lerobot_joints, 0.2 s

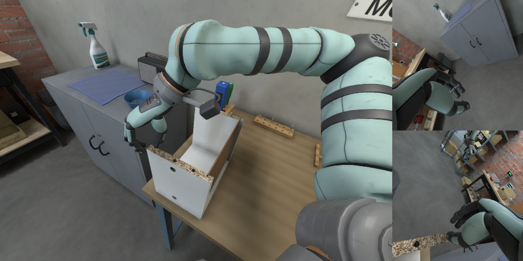R joints 113 77 -77 127 133 -61 16, 370 -80 228, 0 -1 -100, 26 97 -1, 15, tips 12 26 104, 20 54 105, 6 53 105. L joints 29 120 -55 70 -31 66 90, 371 657 148, -1 1 -100, -95 32 1, 16, tips 12 -25 105, 20 -54 105, 5 -54 105. Torso joints 223. Base. Head -30 35. Camera 143 -42 473, 62 -41 -67, -49 -87 7
{"right_j1.pos": 112.5, "right_j2.pos": 76.9, "right_j3.pos": -76.9, "right_j4.pos": 127.2, "right_j5.pos": 133.3, "right_j6.pos": -61.2, "right_j7.pos": 15.8, "right_grip.pos": 18, "right_thumb_x.pos": 12.4, "right_thumb_y.pos": 26.0, "right_thumb_z.pos": 103.7, "right_index_x.pos": 20.5, "right_index_y.pos": 53.6, "right_index_z.pos": 105.0, "right_middle_x.pos": 5.8, "right_middle_y.pos": 53.3, "right_middle_z.pos": 104.9, "left_j1.pos": 28.8, "left_j2.pos": 120.5, "left_j3.pos": -55.3, "left_j4.pos": 70.3, "left_j5.pos": -31.5, "left_j6.pos": 66.3, "left_j7.pos": 89.8, "left_grip.pos": 20, "left_thumb_x.pos": 12.4, "left_thumb_y.pos": -24.8, "left_thumb_z.pos": 104.8, "left_index_x.pos": 19.9, "left_index_y.pos": -53.6, "left_index_z.pos": 105.2, "left_middle_x.pos": 5.3, "left_middle_y.pos": -53.7, "left_middle_z.pos": 105.5, "t1.pos": 222.9, "forward.pos": 0.0, "left.pos": 0.0, "turn_left.pos": 0.0, "pan.pos": -29.9, "tilt.pos": 35.1}

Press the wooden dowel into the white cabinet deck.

{"right_j1.pos": 110.4, "right_j2.pos": 77.1, "right_j3.pos": -77.5, "right_j4.pos": 128.4, "right_j5.pos": 130.4, "right_j6.pos": -58.7, "right_j7.pos": 15.2, "right_grip.pos": 22, "right_thumb_x.pos": 15.5, "right_thumb_y.pos": 23.6, "right_thumb_z.pos": 105.0, "right_index_x.pos": 20.4, "right_index_y.pos": 53.6, "right_index_z.pos": 105.0, "right_middle_x.pos": 5.8, "right_middle_y.pos": 53.4, "right_middle_z.pos": 104.9, "left_j1.pos": 28.7, "left_j2.pos": 120.3, "left_j3.pos": -54.9, "left_j4.pos": 70.1, "left_j5.pos": -32.0, "left_j6.pos": 66.5, "left_j7.pos": 90.1, "left_grip.pos": 20, "left_thumb_x.pos": 12.6, "left_thumb_y.pos": -24.8, "left_thumb_z.pos": 104.8, "left_index_x.pos": 19.9, "left_index_y.pos": -54.1, "left_index_z.pos": 105.1, "left_middle_x.pos": 5.3, "left_middle_y.pos": -54.2, "left_middle_z.pos": 105.5, "t1.pos": 221.9, "forward.pos": 0.0, "left.pos": 0.0, "turn_left.pos": 0.0, "pan.pos": -29.8, "tilt.pos": 35.0}
